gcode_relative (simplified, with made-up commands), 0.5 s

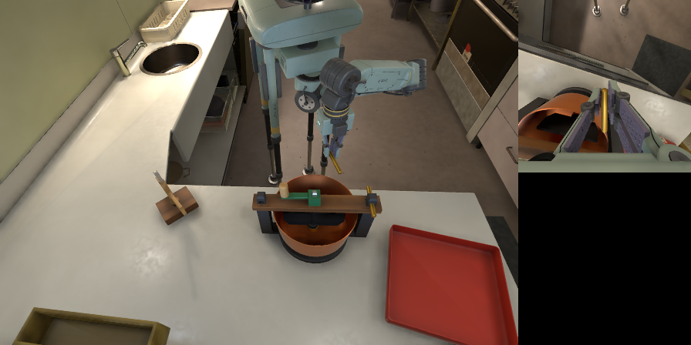R 595 -70 1069, 0 0 -100, 1 100 0, 11. Base. Camera 1110 -326 1672, -63 4 -77, 21 97 -12

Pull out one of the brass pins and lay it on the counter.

G91 G1 X61.8 Y76.1 Z-69.2 A-0.2 B0.0 C6.8 S6.6
